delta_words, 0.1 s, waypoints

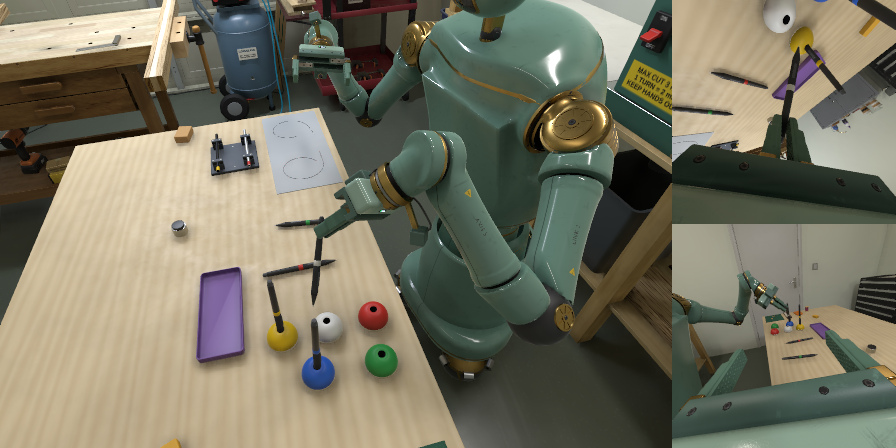R -52 409 900, 3 7 -100, -99 -13 -4, 110. L -38 465 455, -76 65 1, -52 -59 -61, 9. Camera 635, -3 70 71, 100 4 0

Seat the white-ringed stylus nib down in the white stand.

R right 0 L right 4 up 16 near 20 tipaway 10 ccw 10 tipleft 2 close 9
